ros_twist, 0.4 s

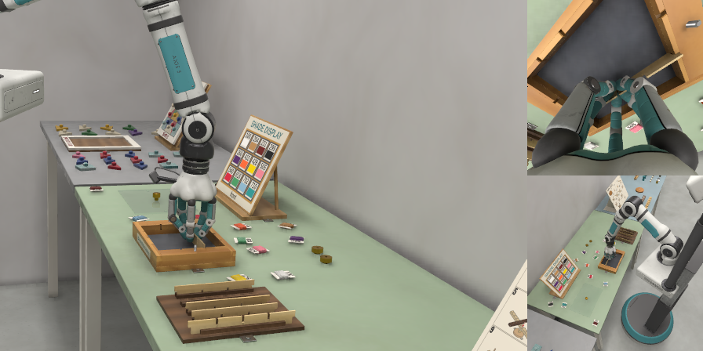R 532 63 900, -5 5 -100, 95 31 -3, 10, tips 0 -8 145, 11 -2 147, 7 13 147, -7 14 147, -11 -1 148. Base. Camera 628 -1533 1394, 4 98 -21, 100 -3 6

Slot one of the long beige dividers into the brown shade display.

twist: {linear: {x: 0.003, y: 0.000, z: -0.011}, angular: {x: 0.00, y: 0.00, z: 0.00}}
gripper: {position: 0.000}
thumb: {thumb_x: 0.000, thumb_y: 0.000, thumb_z: 0.000}
index: {index_x: 0.000, index_y: 0.000, index_z: 0.000}
middle: {middle_x: 0.000, middle_y: 0.000, middle_z: 0.000}
ring: {ring_x: 0.000, ring_y: 0.000, ring_z: 0.000}
little: {little_x: 0.000, little_y: 0.000, little_z: 0.000}
cmd_vel: {linear: {x: 0.000, y: 0.000}, angular: {z: 0.000}}
